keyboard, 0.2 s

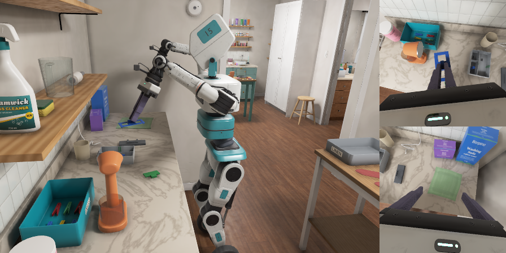R -265 338 1868, -44 90 -8, -19 0 98, 128. L -231 363 1089, -45 86 -24, -46 1 89, 11. Base. Camera 666, 1 34 94, 100 -2 0

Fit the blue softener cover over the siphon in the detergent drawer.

L> a20 f29 w39 e5 x11
